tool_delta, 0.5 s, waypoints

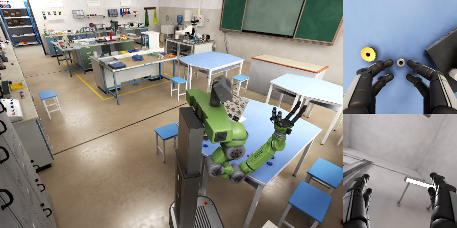R 599 470 842, -7 -99 -10, -96 9 -27, 126, tips 18 -74 147, 18 74 147, -18 74 147, -18 -74 147. L 295 1218 1806, 0 100 0, -1 0 -100, 29, tips 18 22 147, 18 -22 147, -18 -22 147, -18 23 147. Base. Camera 1233, 0 51 86, 100 0 0

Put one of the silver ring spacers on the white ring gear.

R501500500500500500500t500500500i500500500m500500500r500500500 L500500502500500500491t500497500i500502500m500502500r500497500 B500500500
